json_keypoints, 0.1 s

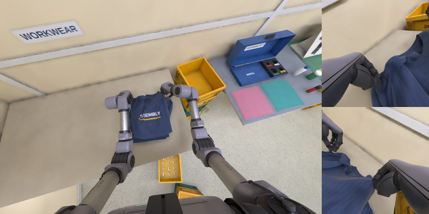R 595 -68 123, 1 19 -98, 92 39 9, 0, tips 12 52 119, 21 57 125, 5 56 125, -11 51 122, -29 52 109. L 587 180 86, -1 -16 -99, -100 9 0, 0, tips 15 -41 125, 21 -53 126, 5 -52 125, -11 -53 122, -30 -54 109. Base. Camera 216 -6 834, 36 -4 -93, -11 -99 0
{"right": {"points": [593.1, -91.1, 240.8, 585.6, -71.8, 122.2, 603.9, -64.1, 124.0], "thumb": [11.9, 52.2, 119.2], "index": [21.3, 56.6, 125.5], "middle": [5.0, 55.7, 124.8], "ring": [-11.1, 50.9, 121.8], "little": [-29.0, 51.6, 109.1]}, "left": {"points": [589.0, 198.4, 204.6, 577.5, 180.7, 86.1, 597.4, 178.9, 86.1], "thumb": [14.7, -41.2, 124.6], "index": [20.9, -53.1, 125.5], "middle": [5.0, -52.4, 125.0], "ring": [-11.2, -52.6, 121.8], "little": [-29.5, -54.1, 109.3]}, "base": [0.0, 0.0, 0.000]}

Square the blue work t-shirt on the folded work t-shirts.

{"right": {"points": [593.0, -91.1, 240.8, 585.5, -71.9, 122.2, 603.8, -64.2, 124.0], "thumb": [20.5, 79.9, 100.4], "index": [19.3, 32.1, 113.4], "middle": [5.0, 44.6, 119.2], "ring": [-11.2, 50.9, 121.8], "little": [-29.2, 51.5, 109.1]}, "left": {"points": [585.1, 198.9, 208.6, 571.5, 181.3, 90.1, 595.4, 179.2, 90.1], "thumb": [14.7, -36.2, 124.6], "index": [20.9, -57.1, 125.5], "middle": [5.0, -57.4, 125.0], "ring": [-11.3, -57.6, 121.8], "little": [-30.5, -59.1, 109.3]}, "base": [0.0, -0.2, 0.000]}
